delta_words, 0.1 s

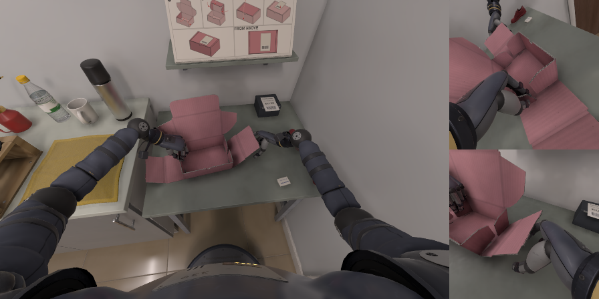R 123 624 462, -55 82 -16, -39 -9 91, 68, tips 15 5 125, 24 88 126, 6 88 125, -10 40 66, -22 39 59. L -199 632 416, 1 100 1, -99 1 -15, 0, tips 13 -38 124, 24 -49 125, 6 -51 124, -10 -43 55, -22 -42 51. Base. Head -3 54. Camera 672, 0 81 59, 100 0 0

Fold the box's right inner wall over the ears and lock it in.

R left 20 up 7 near 2 tipaway 7 ccw 2 tipright 1 open 1t500501500i500500500r500500499l500499500 L left 3 down 15 near 2 tipnear 2t504481493i497509496m499506497r500501501l501500500 B500500500 E499500
